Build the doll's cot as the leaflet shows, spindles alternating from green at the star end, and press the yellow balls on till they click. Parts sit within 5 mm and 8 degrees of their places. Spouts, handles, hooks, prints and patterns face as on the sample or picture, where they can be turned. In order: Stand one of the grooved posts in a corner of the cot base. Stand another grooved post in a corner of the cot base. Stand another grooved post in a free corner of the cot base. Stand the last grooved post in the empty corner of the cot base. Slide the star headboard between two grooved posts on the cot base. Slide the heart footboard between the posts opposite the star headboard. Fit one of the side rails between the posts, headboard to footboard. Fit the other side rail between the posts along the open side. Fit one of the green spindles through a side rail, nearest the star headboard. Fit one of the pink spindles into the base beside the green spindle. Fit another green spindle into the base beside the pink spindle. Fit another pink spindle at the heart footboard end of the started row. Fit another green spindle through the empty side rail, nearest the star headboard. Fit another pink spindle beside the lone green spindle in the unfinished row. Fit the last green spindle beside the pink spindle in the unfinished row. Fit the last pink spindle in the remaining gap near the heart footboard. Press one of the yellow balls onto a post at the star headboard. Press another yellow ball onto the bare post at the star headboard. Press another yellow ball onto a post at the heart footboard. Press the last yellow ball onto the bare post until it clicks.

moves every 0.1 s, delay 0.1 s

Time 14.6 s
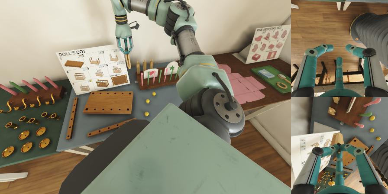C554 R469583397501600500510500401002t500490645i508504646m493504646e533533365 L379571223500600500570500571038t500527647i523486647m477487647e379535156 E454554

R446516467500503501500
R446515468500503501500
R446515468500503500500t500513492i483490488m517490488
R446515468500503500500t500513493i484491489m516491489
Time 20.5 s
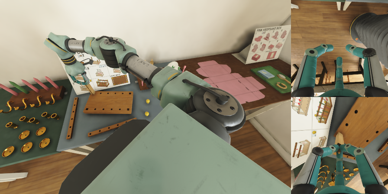C554 R404614362500600499507499400001t500490645i507504645m493504645e472552341 L379571223500600500570500571038t500527647i523486647m477487647e379535157 E454554

R505499499t500516491i480488485m520488485
Rt500505497i493496496m507496496
Rt500499500i501500500m499500500
R503499499t500498500i502501500m499501500
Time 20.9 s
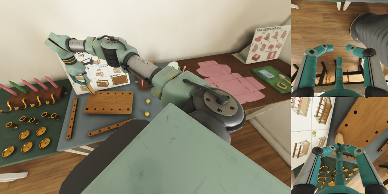C554 R405613361500600499507499400003t500489645i508504646m493504645e473552342 L379571223500600500570500571038t500527647i523486647m477487647e379535157 E454554

Rt500497500i502502500m498502500
Rt500496500i503502500m497502500
Rt500494500i506503500m494504500
Rt500496501i505503501m492504501
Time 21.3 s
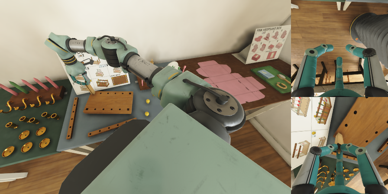C554 R405614361501600499507499400010t500485645i511506646m490506645e473552342 L379571223500600500570500571038t500527647i523486647m477487647e379535157 E454554

Rm492504501
Ri502502501m495502501
Rm498501501
Rm501500500
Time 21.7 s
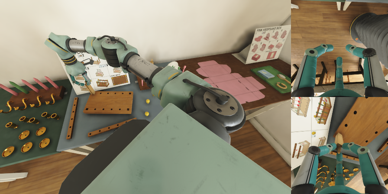C554 R405614361501600499507499400021t500482646i515509647m482510647e473552342 L379571223500600500570500571038t500527647i523486647m477487647e379535156 E454554

R502497499m502499500
R502488499
R503479500
R508474503
R516476508
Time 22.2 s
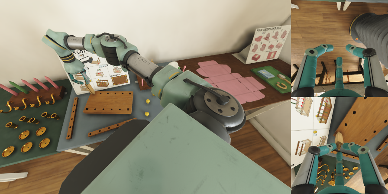C554 R405609361500600499507499400020t500482647i515509647m484509646e473550342 L379571223500600500570500571038t500527647i523486647m477487647e379535156 E454554

R529480518500499500500
R541485528500498500500
R550490535500497500500
R553493537500497500500
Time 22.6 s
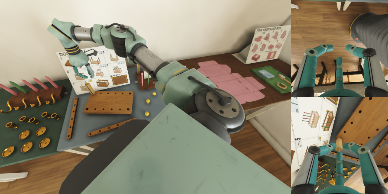C554 R416603369500600500509500400020t500482647i515509647m484509646e482545349 L379571223500600500570500571038t500527647i523486647m477487647e379535157 E454554

R554495536500497500500
R553495536500497500500
R553495536500497500500
R553495537500496500500
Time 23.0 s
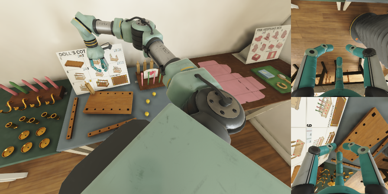C554 R434601382500600500512500401020t500482647i515509647m484509646e499544359 L379571223500600500570500571038t500527647i523486647m477487647e379535156 E454554

R554496538
R554496538500497500500
R553496537500497500500
R553496537500496500500
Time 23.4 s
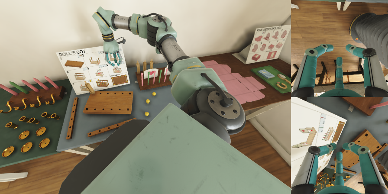C554 R453600395500600500516500401020t500482647i515509647m484509646e515542364 L379571223500600500570500571038t500527647i523486647m477487647e379535156 E454554

R553498537500497500500
R553500537500497500500
R552503536501497500500
R549506534501497500500
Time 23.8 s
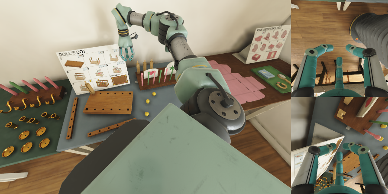C554 R472600409500600499520499402020t500482647i515509647m484509646e527542365 L379571223500600500570500571038t500527647i523486647m477487647e379535156 E454554

R540511527501497500500
R530515519
R517517510
R509516505
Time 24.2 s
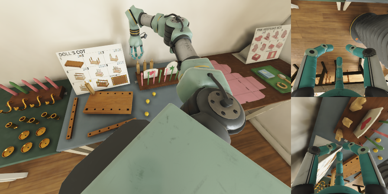C554 R485604419500600500524500403020t500482647i515509647m484509646e533544366 L379571223500600500570500571038t500527647i523486647m477487647e379535156 E454554

R503510501
hold
hold
hold
hold
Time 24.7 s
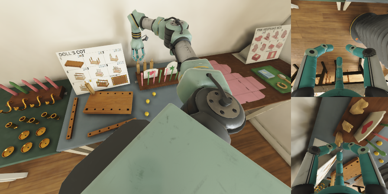C554 R487608420500600500524500403020t500482647i515509647m484509646e534546366 L379571223500600500570500571038t500527647i523486647m477487647e379535156 E454554

hold
R499499498
hold
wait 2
R500504499
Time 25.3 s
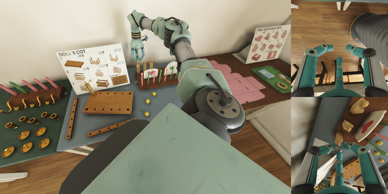C554 R486608419500600500523500403020t500482647i515509647m484509646e533546366 L379571223500600500570500571038t500527647i523486647m477487647e379535156 E454554

R499510499
R499514499
R499514499
R500511499
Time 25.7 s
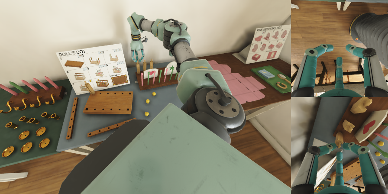C554 R486611420500600500524500403020t500482647i515509647m484509646e533548366 L379571223500600500570500571038t500527647i523486647m477487647e379535156 E454554

R500509499
R501505499
hold
hold
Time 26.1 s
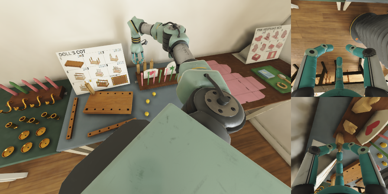C554 R486615420500600500523500403020t500482647i515509647m484509646e532550366 L379571223500600500570500571038t500527647i523486647m477487647e379535156 E454554

Rt500504500i497498500m503498500
Rt500505500i496497500m504498500
Rt500505500i496497500m504498500
Rt500505500i495497500m504498500
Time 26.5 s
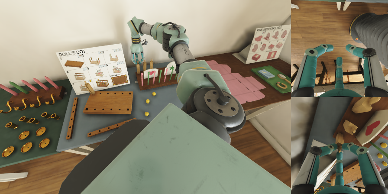C554 R486615420500600500523500403014t500486647i513507647m487508647e532550366 L379571223500600500570500571038t500527647i523486647m477487647e379535156 E454554

Rt500501500i499499500m501500500
Rt500506497i492495496m508495496
Rt500501500i498499500m502498500
Rt500507497i490495495m509494495
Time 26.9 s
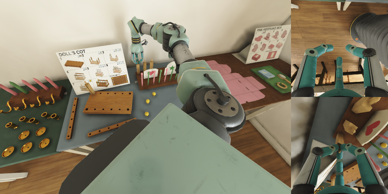C554 R486615420500600500523500403005t500490646i509505646m491506646e532550366 L379571223500600500570500571038t500527647i523486647m477487647e379535156 E454554

Rt500515492i481490487m518490488
Rt500521487i475486479m525486480
Rt500517489i478488483m522488484
Rt500516490i480489485m520488485
